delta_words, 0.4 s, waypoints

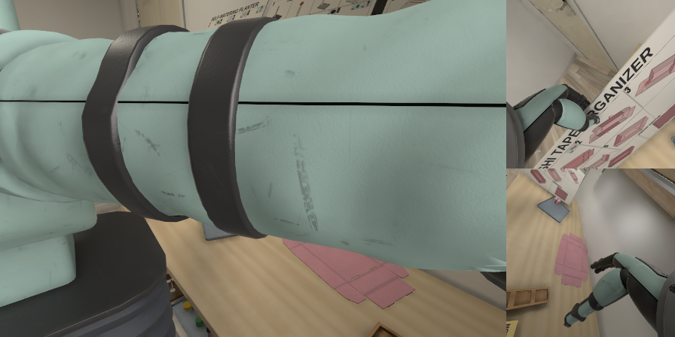R 282 221 385, 0 100 0, 3 0 100, 81, tips 13 -10 103, 18 89 104, 3 90 105. L -359 274 1157, 12 97 -22, 46 -25 -85, 0, tips 12 -37 103, 17 -46 104, 6 -46 105. Base. Camera 1314, -1 32 95, 100 2 0

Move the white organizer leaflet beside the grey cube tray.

R down 1 near 1 tipaway 0t500500500i500500500m500500500 L left 28 down 26 away 35 cw 1 open 1t504467478i499522488m498513493 B500500500
